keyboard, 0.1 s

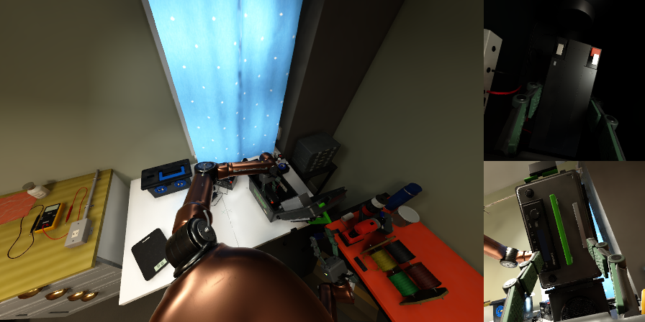R 366 784 243, -36 -60 71, 89 0 45, 80. L 179 934 556, 13 95 -28, -90 0 -44, 64. Camera 1010, 0 74 68, 100 0 0

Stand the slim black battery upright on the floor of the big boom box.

L> f7 s1 q1 z18
